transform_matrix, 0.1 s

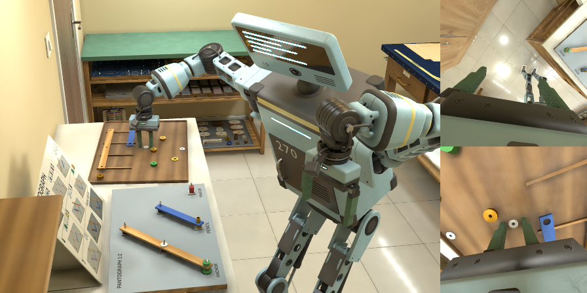R 283 -661 20, 0 0 -100, 76 -65 0, 32. L 452 418 389, 0 0 -100, 0 -100 0, 110. Base. Camera 1245 1063 1067, -54 -70 -47, -79 61 1
right matrix: 0.650 0.760 -0.003 0.283 0.760 -0.650 0.002 -0.661 0.000 -0.004 -1.000 0.020; gripper: 0.032
left matrix: 1.000 0.001 0.001 0.452 0.001 -1.000 0.000 0.418 0.001 0.000 -1.000 0.389; gripper: 0.110
base: 0.000 0.000 0.000

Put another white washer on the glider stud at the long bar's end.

right matrix: 0.650 0.760 -0.003 0.283 0.760 -0.650 0.002 -0.661 0.000 -0.003 -1.000 0.018
